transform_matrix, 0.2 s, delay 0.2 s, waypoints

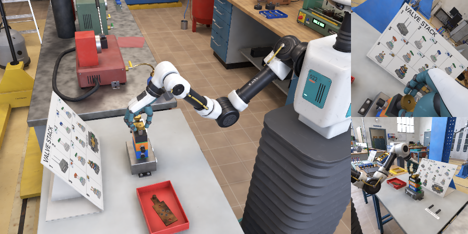R 559 -331 1028, 0 0 -100, 97 -24 0, 31, tips 16 24 124, 24 69 125, 6 71 125, -10 42 56, -22 41 51. Base. Camera 906 539 1725, -41 -71 -58, -88 48 2
matrix: 0.237 0.972 -0.003 0.559 0.972 -0.237 -0.001 -0.331 -0.002 -0.002 -1.000 1.028; gripper: 0.031; thumb: 0.016 0.024 0.124; index: 0.024 0.069 0.125; middle: 0.006 0.071 0.125; ring: -0.010 0.042 0.056; little: -0.022 0.041 0.051
base: 0.000 0.000 0.000

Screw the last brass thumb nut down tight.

matrix: 0.224 0.974 0.002 0.559 0.974 -0.225 0.003 -0.330 0.003 0.001 -1.000 1.028; gripper: 0.035; thumb: 0.016 0.021 0.124; index: 0.024 0.072 0.125; middle: 0.006 0.072 0.125; ring: -0.010 0.039 0.061; little: -0.021 0.039 0.056
